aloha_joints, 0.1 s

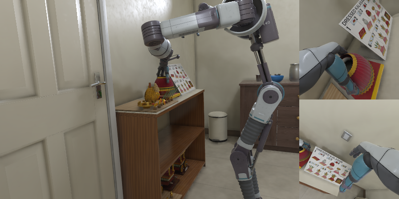R joints 94 88 -52 117 85 -83 29, 549 -487 1336, 0 0 -100, 100 0 0, 119, tips 21 -14 152, 30 130 154, 6 130 155. L joints 95 29 -99 106 49 -51 51, 656 -105 964, 2 -2 -100, -75 66 -3, 119, tips 22 19 149, 30 -134 152, 6 -135 153. Torso joints 535. Base. Camera -133 1552 1119, 48 -86 -16, -87 -48 -6
[1.662, 0.502, -1.730, 1.851, 0.854, -0.885, 0.886, 1.00, 0.022, 0.019, 0.149, 0.030, -0.134, 0.152, 0.006, -0.135, 0.153, 1.649, 1.539, -0.900, 2.047, 1.480, -1.447, 0.504, 1.00, 0.021, -0.014, 0.152, 0.030, 0.130, 0.154, 0.006, 0.130, 0.155, 0.535, 0.000, 0.000, 0.000]

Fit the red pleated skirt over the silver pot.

[1.654, 0.502, -1.735, 1.848, 0.840, -0.878, 0.891, 0.99, 0.021, 0.003, 0.152, 0.029, -0.118, 0.156, 0.007, -0.124, 0.155, 1.650, 1.539, -0.899, 2.047, 1.481, -1.448, 0.504, 1.00, 0.021, -0.014, 0.152, 0.030, 0.130, 0.154, 0.006, 0.130, 0.155, 0.534, 0.000, 0.000, 0.000]
